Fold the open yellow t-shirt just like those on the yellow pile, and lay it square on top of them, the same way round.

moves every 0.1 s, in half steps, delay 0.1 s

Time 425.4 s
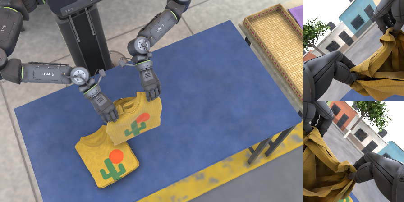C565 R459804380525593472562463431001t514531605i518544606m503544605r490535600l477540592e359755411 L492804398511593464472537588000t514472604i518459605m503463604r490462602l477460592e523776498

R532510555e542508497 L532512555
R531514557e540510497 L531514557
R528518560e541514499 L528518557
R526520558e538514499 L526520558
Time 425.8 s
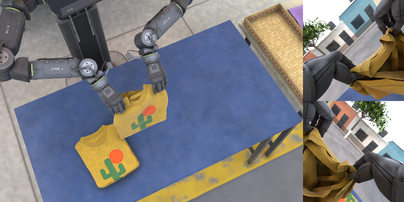C565 R465806389525593472562463431001t514531605i518544606m503544605r490535600l477540592e365756410 L498806407511593464472537588000t514472604i518459605m503463604r490462602l477460592e528777507

R525524560 L525524560
R524524558 L522524560
R519522554 L519524554
R515520547 L515520547
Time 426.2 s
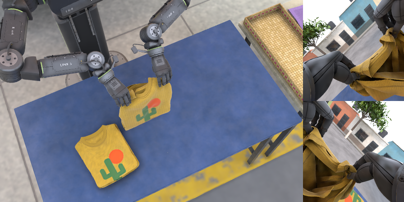C565 R470809398525593472562463431001t514531605i518544606m503544605r490535600l477540592e372759410 L502810417511593464471537588000t514472604i518459605m503463604r490462602l477460592e532778518

R511514537 L510516535500500500500
R507512527 L507510527
R503506517 L503506517
hold
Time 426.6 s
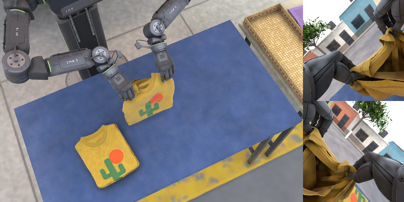C565 R472812405525593472562463431001t514531605i518544606m503544605r490535600l477540592e376761410 L505813424511593464471538588000t514472604i518459605m503463604r490462602l477460592e533778525

hold
hold
hold
hold
